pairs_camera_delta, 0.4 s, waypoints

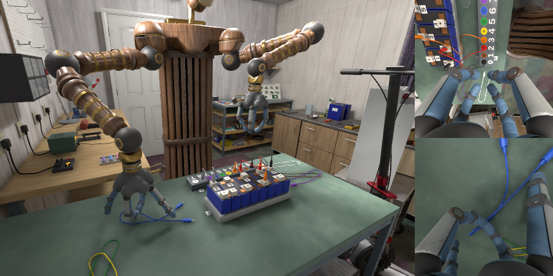R -251 272 729, -1 94 33, -9 33 -94, 0, tips 0 -7 163, 129 0 171, 0 8 163, -116 0 177. L 216 -47 987, -1 95 32, -95 -11 30, 30, tips 0 25 179, 25 0 179, 0 -24 179, -25 0 179. Base. Camera 529, 1 -94 -33

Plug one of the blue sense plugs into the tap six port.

R: position x=-10 y=+18 z=+7 rotation rx=-0.1 ry=+0.0 rz=+0.2 grip=+1 thumb thumb_x=+0 thumb_y=+10 thumb_z=-8 index index_x=+1 index_y=+0 index_z=-1 middle middle_x=+0 middle_y=-17 middle_z=-14 ring ring_x=+0 ring_y=+0 ring_z=+0 | L: position x=+0 y=+0 z=+0 rotation rx=+0.0 ry=-0.1 rz=+0.1 grip=+1 thumb thumb_x=+0 thumb_y=+0 thumb_z=+0 index index_x=+0 index_y=+0 index_z=+0 middle middle_x=+0 middle_y=+0 middle_z=+0 ring ring_x=+0 ring_y=+0 ring_z=+0
